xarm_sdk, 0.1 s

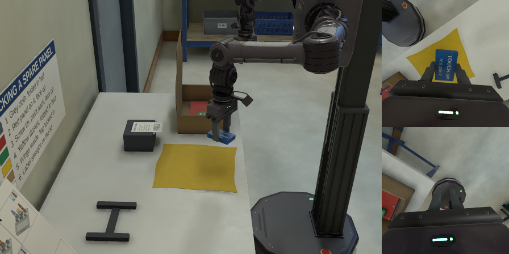R 300 -331 953, 0 0 -100, -77 -64 0, 22. L 403 386 973, 1 0 -100, 57 82 0, 49. Base. Camera 420 1641 1714, 6 -87 -50, -100 -6 0
right.set_servo_cartesian([300.2, -331.2, 952.6, 179.9, 0.0, -50.0])
right.set_gripper_position(173)
left.set_servo_cartesian([403.2, 386.3, 973.2, 179.8, 0.2, 145.6])
left.set_gripper_position(377)
base.move(0.0, 0.0, 0.0)

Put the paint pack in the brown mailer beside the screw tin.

right.set_servo_cartesian([300.7, -331.0, 952.5, 179.9, 0.0, -50.0])
left.set_servo_cartesian([403.7, 386.3, 973.0, 179.8, 0.0, 145.6])
left.set_gripper_position(343)
base.move(-8.9, -5.8, 1.5)
